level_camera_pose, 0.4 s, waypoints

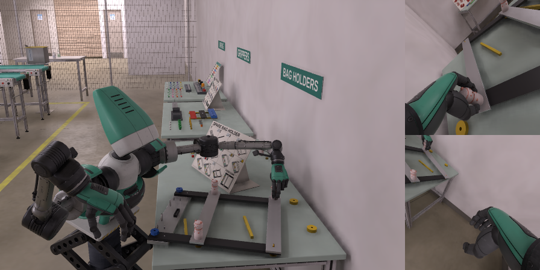R -214 465 736, 0 100 0, 99 -1 16, 45, tips 15 17 124, 21 76 125, 4 76 125, -13 77 122, -28 79 109. L 334 757 1517, 0 100 0, 5 0 100, 23, tips 13 -27 124, 24 -65 125, 6 -65 125, -10 -43 56, -22 -42 51. Base. Camera 821, 0 30 95, 100 0 0
R446616434500600500599499516045t500500500i500500500m500500500r500500500l500500500 L583689629500600500505500600023t500500500i500500500m500500500r500500500l500500500 B500500500

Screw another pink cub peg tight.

Ri500501500 L583689629500600500500500600027t500501500i500497500m500498500
